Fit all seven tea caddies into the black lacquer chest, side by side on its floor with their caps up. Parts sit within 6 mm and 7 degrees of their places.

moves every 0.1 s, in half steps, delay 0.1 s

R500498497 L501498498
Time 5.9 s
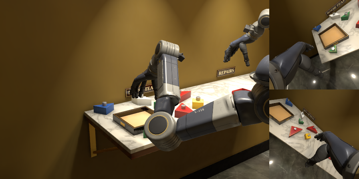C518 R619574582500600500438500578096t515488623i521606624m504606625r487607622l472604602e697570552 L511595517500600500562500422096t515512623i521394624m504394625r487393622l472396602e518590433

R501494498 L501494498
R501484498e499484502 L500484497e500484500
R501468496e500470500 L500468497e501470498
R501456496e497458500 L501456496e502458501
R503448497e496452502 L503448497e499452504
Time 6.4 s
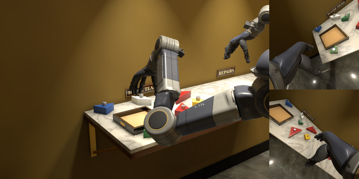C518 R619568582500600500438500578096t515488623i521606624m504606625r487607622l472604602e697566552 L510590517500600500562500422096t515512623i521394624m504394625r487393622l472396602e518586433

R501448498e495452503 L501450498e499452504
R500452497e496456502 L501454498e500456503
R500454497e496456502 L501454498e500456503
R500456497e499456502 L500454497e499456502
R501460498e499460502 L500458497e500460500
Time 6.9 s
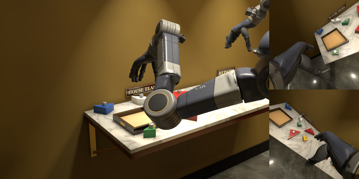C518 R619555582500600500438500578096t515488623i521606624m504606625r487607622l472604602e697553552 L511576517500600500562500422096t515512623i521394624m504394625r487393622l472396602e518573434

R501460498e499462502 L501462496e500462500
R500464497e497464500 L503466497e500466500
R500474497e500472500 L500474497e503472497
R501488496e501486498 Le503484497
L501498498
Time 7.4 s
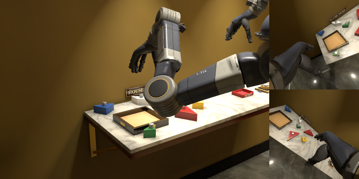C518 R619546582500600500438500578096t515488623i521606624m504606625r487607622l472604602e697543552 L510567517500600500562500422096t515512623i521394624m504394625r487393622l472396602e518563434

hold
L501496498
hold
hold
B503496501
R501498498 B508490503
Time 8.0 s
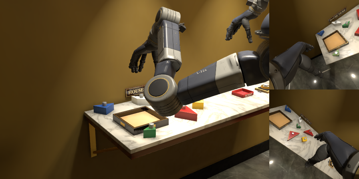C518 R619547582500600500438500578096t515488623i521606624m504606625r487607622l472604602e697542552 L511568517500600500562500422096t515512623i521394624m504394625r487393622l472396602e518563433

B514482504
B519475506
B524469507
B529463509
B533458510
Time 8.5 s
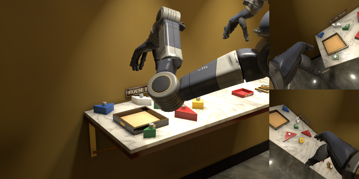C518 R619546594500600500437500577096t515488623i521606624m504606625r487607622l472604602e698542566 L512568527500600500563500423096t515512623i521394624m504394625r487393622l472396602e521563445

B536454511
B539451512
B541449513
B542448513
B542447513
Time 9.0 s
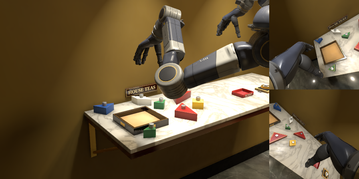C518 R620546626500600500433500574096t515488623i521606624m504606625r487607622l472604602e699542601 L516568554500600500567500426096t515512623i521394624m504394625r487393622l472396602e528563471

B541447513
B539449512
B538452512
R501496493 B535456511
B532460510
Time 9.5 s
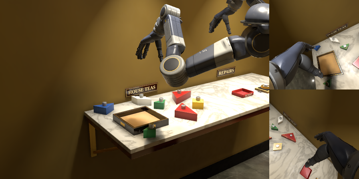C518 R619547661500600500430500571096t515488623i521606624m504606625r487607622l472604602e700542639 L518568584500600500570500429096t515512623i521394624m504394625r487393622l472396602e534563501

B527465508
B523471507
B518477506
B512484504
B506491502
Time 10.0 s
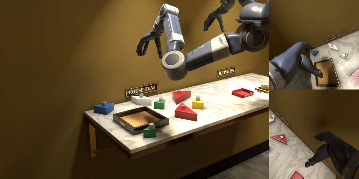C518 R617547682500600500427500569096t515488623i521606624m504606625r487607622l472604602e698542664 L519568603500600499573500431096t515512623i521394624m504394625r487393622l472396602e538563520

hold
hold
hold
hold
hold
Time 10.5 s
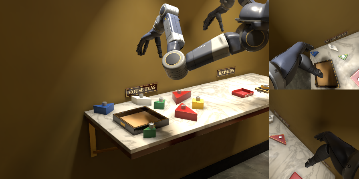C518 R617546684500600500427500569096t515488623i521606624m504606625r487607622l472604602e698542666 L519567604500600500573500431096t515512623i521394624m504394625r487393622l472396602e538563523

hold
hold
hold
hold
hold
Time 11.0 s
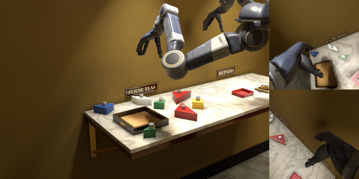C518 R617546685500600500427500569096t515488623i521606624m504606625r487607622l472604602e698542666 L519568605500600500573500431096t515512623i521394624m504394625r487393622l472396602e538563523

hold
Ri501500500r500494501l500499500
Ri502500500m501500500r500467498l502482507
Rm502500500r502439474l505451500
Ri502500500m502500500r502445453l507438474
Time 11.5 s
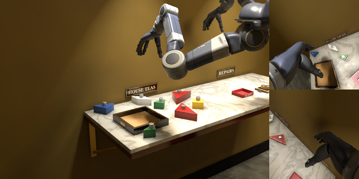C518 R617546684500600500427500569096t515488623i522605624m504606625r487584622l473593607e698542666 L519568604500600500573500431096t515512623i521394624m504394625r487393622l472396602e538563523

Rr504470452l505457455
Rr502495472l503486462
Rr500499488l501500480
Rr500500495
Rl501500496
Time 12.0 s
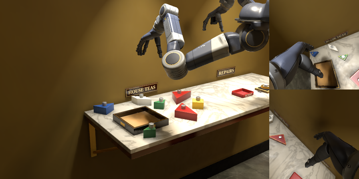C518 R617546684500600500427500569096t515488623i524605624m506606625r490540568l479539562e698542666 L519568604500600500573500431096t515512623i521394624m504394625r487393622l472396602e538563523

Li501500500r500507501l500501500
Rl500500499 Li502500500m501500500r500533498l502518507
Lm502500500r502561474l505549500
Li502500500r502554453l507562474
Lr504530452l505543455
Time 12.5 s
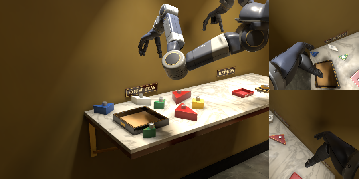C518 R617546684500600500427500569096t515488623i524605624m506606625r490540566l479539560e698542666 L519568604500600500573500431096t515512623i523394624m505394625r486445608l474432608e538563523

Lr502507473l503515462
Lr500501492l501500480
Lr500500495
L505504497t500493501i500510501m500508500l501500496
L515516495500498500500t500488501i500515501m500512500
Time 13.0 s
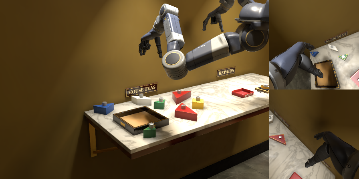C518 R617546684500600500427500569096t515488623i524605624m506606625r490540566l479539560e698542666 L519568604500600500573500431096t515512623i524395624m506394625r490460568l479461561e538563523

L529534494500496500500t500488501i500513500m500512500l500500499
L542552492500494500500t500487500i500511500m500512500
L557568489500494500500t500488500i500512500m500512500
L570582487500492500500t500487500i500512500m500512500e534560482
L577592485500490500500t500488500i500512500m500512500e541564480
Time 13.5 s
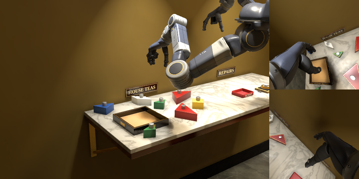C518 R617546684500600500427500569096t515488623i524605624m506606625r490540566l479539560e698542666 L530582603500600500576500435061t515492624i524418625m506414625r490460567l479461559e542572521

L580596485500490500500t500489500i500505500m500511500e548566481
L579596487500492500500t500497500i500504500m500505500e554564481
L577596485500492500500t500498500m500504500e558558479
L573592487500492500500m500501500r500500499e558552479
L564586487500492500500t501490498i499505499m500506498r500499498l500500499e557544481
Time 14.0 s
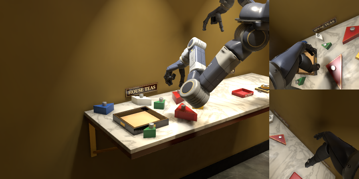C518 R617546684500600500427500569096t515488623i524605624m506606625r490540566l479539560e698542666 L552608599500600500581500442040t515482624i524427625m506426625r490460567l479461559e557590515

L552578490500494500500t500498500i500502500m500501500r500500499l501500500e550536480
L536566492500496500500t500491498i500505499m500505499r500499498l500500499e540524482
L521552494t499503501i500498501m501498501r500500501l500500501e526514486
L510536495
L504520495m500497501
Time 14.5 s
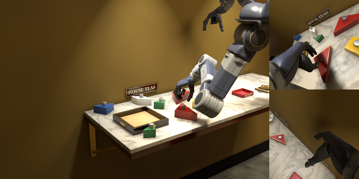C518 R617546684500600500427500569096t515488623i524605624m506606625r490540566l479539560e698542667 L562627598500600500584500445031t515476624i524430625m506429625r490460566l479461559e569598509

L503508497
L500500497500498500500
hold
hold
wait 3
L500498494
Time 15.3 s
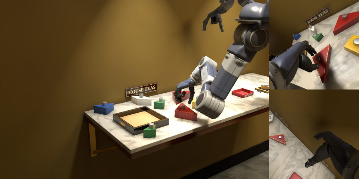C518 R617546684500600500427500569096t515488623i524605624m506606625r490540566l479539560e698542667 L563628598500600500584500446036t515479624i523428626m506428625r490460566l479461560e570599508

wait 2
L501500498
Lt500495500i500505500m500504500
L500508500t500494500i500507500m500505500
L500518500t500494500i500507500m500505500
L501524498t500495500i500507500m500505500
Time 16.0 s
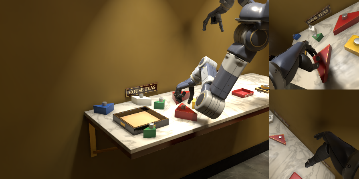C518 R617546684500600500427500569096t515488623i524605624m506606625r490540566l479539560e698542667 L562629598500600500584500446029t515475625i523432626m506431626r490460566l479461560e571599508

L501526498t500495500i500507500m500505500
L500522497t500495500i500507500m500506500
L501520496t500495500i500507500m500506500
L505520494t500495500i500502500m501500500
Lt501494498i499506498m500502499r500500499l500500499
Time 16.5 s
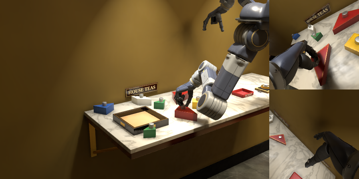C518 R617546684500600500427500569096t515488623i524605624m506606625r490540566l479539560e698542667 L562633598499600502584502446015t515469625i524439627m506438626r490460566l479461560e572600507

Lt501490497i498508497m500504498r500500497l500500498
Lt501489497i498509497m500506498l501500497
R501500496t500503501i500494501m500497500 L501500496t502488497i498509497m500506498r500500497
R496510489500496500500t500511501i500485501m500488500 L501488496t502487496r500500497l501500497
R492522479500494500500t500512501i500486501m500488500 L500470497t502486496i498510497r500500497
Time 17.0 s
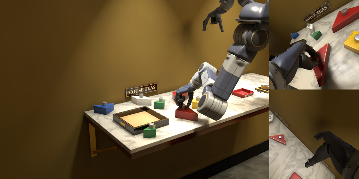C518 R617547684500600500427500569096t515488623i524604625m506606625r490540566l479539560e698542667 L562635598500600500584500446016t515470625i524439626m506438626r490460563l479461557e572600506

R484540464500488500500t500512500i500489500m500488500 L500442497t502484495m499507497r500500497l500500498e480492520
R477558450500484500500t500511500i500489500m500488500 L498420496500504500500r500500497l500499498e470486525
R471576440500478500500t500513500i500489500m500488500 L478414486500518500500t503482494i498511496l500499498e463476500
R467588431500476500500t500513500i500489500m500488500 L453418472500536500500t503481494i498512496m500508497r500499498l500499498e457464464
R464594426500474500500t500511500i500494500m500488500 L432444459500552500500t503480493l500499498e463456427
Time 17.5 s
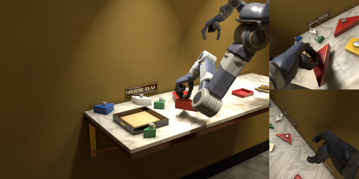C518 R611560674500600500419501558061t515508624i524582626m506585625r490540566l479539560e697552665 L560619597500600500581500441015t515469625i524439626m506438625r490460559l479460553e567597509

R463594424502474501500t500509500i500495500m500495500 L423474451500560500500t503479493i497513495m500509496r500499498e477452405
R464594426502474501500t500502500i500496500m500495500 L420492448501564498500l500499499
R466594427500474500500t500503500 L419498450501564498500r499499499
R467594428500474500500t500504499i500496499m500496499r500500499e487550475 L418500451500564500500
R466594430500474500500t500501500i500499500m500499500e490546475 L419500453500564500500
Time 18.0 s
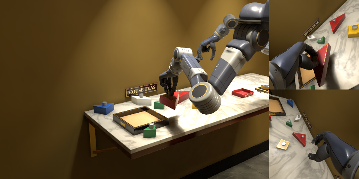C518 R601587654500600500407500537040t515519624i524573626m506574625r490540566l479539560e695570659 L540612584500600500538499407015t515469625i524440626m506438625r490459557l478459551e560583486

R466594430499474502500t500501500e487546472 L420500451501564498500r500498499
R467594431499474502500i500501500e484544473 L422500453501564498500
R470590437500478500500e484538475 L428506458503558500500
R475582446500482500500 L438516464502546501500
R483572461502486501500 L460534476500526500500
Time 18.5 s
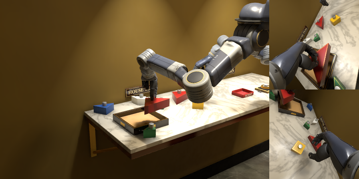C518 R591613635501600500401501513036t515521624i524572625m506573625r490540566l479539560e691582652 L517613572501600500480500402015t515469625i524440626m506438625r490457556l478458551e551571484

R491560474500490503500 L482546487500510500500
R498542485499494502500 L497542495
R501526493 L504528498
R503512500
L503502500
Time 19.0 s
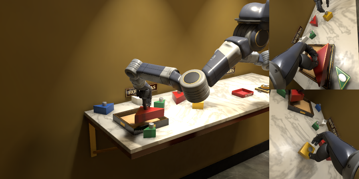C518 R588628629500600500400500505036t515521624i524572625m506573625r490540566l479539560e690587647 L511623568501600500469501405015t514469625i524440626m506438625r490457556l478458551e551573488

R503498500
hold
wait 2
L504496501
R506498500 L506496502
hold
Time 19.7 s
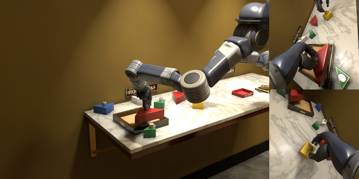C518 R588628629500600500400500505036t515521624i524572625m506573625r490540566l479539560e690587646 L511624568501600500469500405015t514469625i524440626m506438625r490457556l478458551e551574488

hold
hold
L500500503501500498500
L497508503
L499526502500498497500
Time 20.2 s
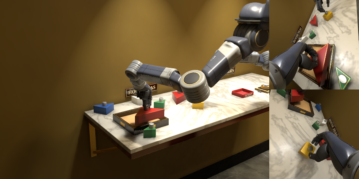C518 R589628629500600500400500505036t515521624i524572625m506573625r490540566l479539560e691587646 L511624569501600501469501405015t514469625i524440626m506438625r490457556l478458551e551574488

L501538498
L505532497
L505520497
hold
hold
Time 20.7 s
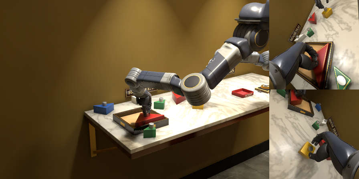C518 R589628629500600500400500505036t515521624i524572625m506573625r490540566l479539560e691587646 L511632568503600501470501405015t514469625i524440626m506438625r490457556l478458551e552577490

L503498500
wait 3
Lt502489497i499507498m500504499
Lt501500500i500501500m500501500
Lt500501500i500498500m500499500
L503494500t500502500i499497500m500497500
L503482500t500503500i499496500m500496500
L502468504t500507499i500491499m500492499r500501502l500501501e491484495
L500454524502492501500t500508499i500490499m500492499r500500504l500501504e484480500
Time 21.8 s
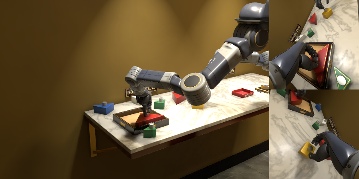C518 R589628629500600500400500505036t515521624i524572625m506573625r490540566l479539560e691587646 L511630569503600501470501405023t514473625i524435626m506434626r490457556l478458551e552577490

L500448551500480500500t500505500m500494500r500501504l500501503
L501460584499470502500i500497500r500503504l501501505
L498478608499462502500t501500500r500503504
L498492618500458503500r500501505l501501504
L498498621500456503500e473486573
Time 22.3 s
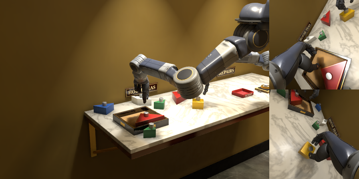C518 R589628629500600500400500505036t515521624i524572625m506573625r490540566l479539560e690588646 L510620589502600500494500400037t515479624i524427626m506427625r490460563l479460557e546573496

L498502621502456501500r500500502e474480584
L498502621502456501500r500500501l500500501
L496502619500456503500
L498502618500456503500
L497506609500458503500
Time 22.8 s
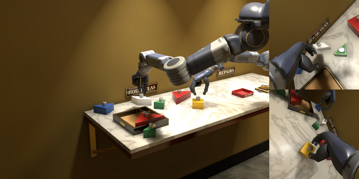C518 R589628629500600500400500505036t515521624i524572625m506573625r490540566l479539560e691587646 L509621622501600500535500406037t515479624i524427626m506427625r490460566l479461560e540568520

R501498498 L499512595500464503500
L499520574500472503500
L498526554500478503500
L498526530500486503500
L499522510
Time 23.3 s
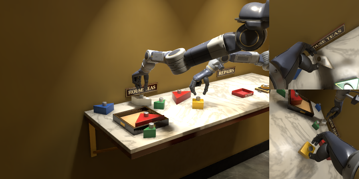C518 R589628629500600500400500505036t515521624i524572625m506573625r490540566l479539560e690587646 L508626645500600500559500420037t515479624i524427626m506427625r490460566l479461560e545564547

hold
L501504496500500500500
L501500496
hold
hold
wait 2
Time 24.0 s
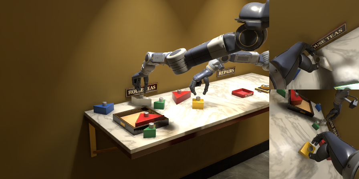C518 R589628629500600500400500505036t515521624i524572625m506573625r490540566l479539560e691587646 L507628645500600500560500420037t515479624i524427626m506427625r490460566l479461560e547565549

L501498496
hold
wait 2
L503508497t500496500i500506500m500505500e500496506
L503518497
L501522498t500496500i500506500m500505500
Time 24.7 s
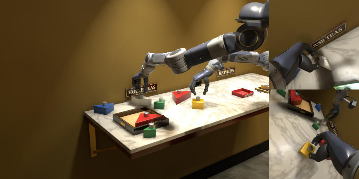C518 R589628629500600500400500505036t515521624i524572625m506573625r490540566l479539560e691587646 L507630645500600500560500420032t515477624i524430626m506430625r490460566l479461560e546565549

L501524498t500497500i500506500m500505500
L503520500t500497500i500506500m500505500
L501514498t500497500i500506500m500505500
L503506497t500496500i500506500m500505500
Lt500496500i500506500m500505500
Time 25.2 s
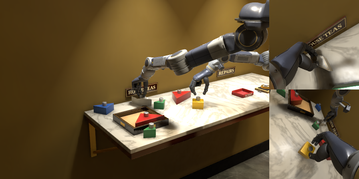C518 R589628629500600500400500505036t515521624i524572625m506573625r490540566l479539560e690587646 L507636645500600500560500420020t515473624i524439626m506437625r490460566l479461560e548567551

Lt500499500i499502499m500501499
Lt501491498i499504498m500503498r500500499l500500499
Lt501483495i498507497m500506497r500500497l501500497
Lt502480493i498510496m500509496
L501496498r500500497l501499497
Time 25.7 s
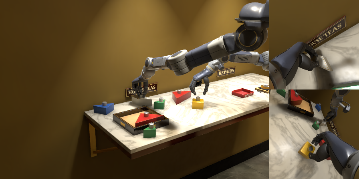C518 R589628629500600500400500505036t515521624i524572625m506573625r490540566l479539560e690587646 L507636645500600500560500420016t515471624i524441626m506439625r490460564l479461558e548567551

L501482498t502481494i498511496m500510496r500500497l501500497
L503464497
L501440496r500500497l500500498
L499420492500498500500
L492410469500488500500r500499497l500500498e468466467
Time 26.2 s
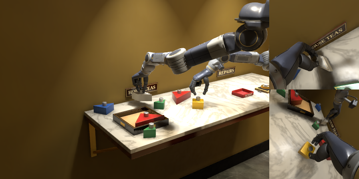C518 R589628629500600500400500505036t515521624i524572625m506573625r490540566l479539560e690587646 L507626645500600500560500420015t515471624i524441625m507439625r490460560l479460554e546565549

L482416442500478500500e465470446
L473446412500468500500l500499498e470486431
L468476394500460497500e480502423
L464494386500456497500r499499499e487510424
L466500387498456499500e494512428
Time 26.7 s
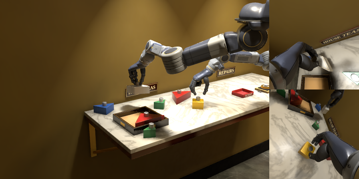C518 R589628629500600500400500505036t515521624i524572625m506573625r490540566l479539560e690588646 L501611624500600500580500440015t515471624i524441625m507439625r490459557l479459552e538560532

L466502387497456500500r499499499l500499499e500514433
L466504390499458502500e503512436
L470512401500464500500e506514444
L475524417498474499500r500498500e510518455
L485540447498486499500e511520475
